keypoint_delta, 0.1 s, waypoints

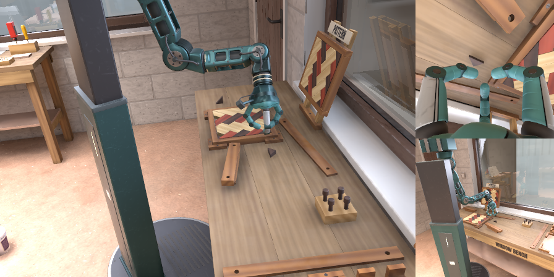R 131 597 1108, 0 100 -1, -2 1 100, 28, tips 0 -22 136, 19 11 136, -19 11 136. Base. Camera 1479, -5 48 88, 100 10 0

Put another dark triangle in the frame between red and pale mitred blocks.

R512513489518500499485500502t500500500i500500500m500500500 B500500500
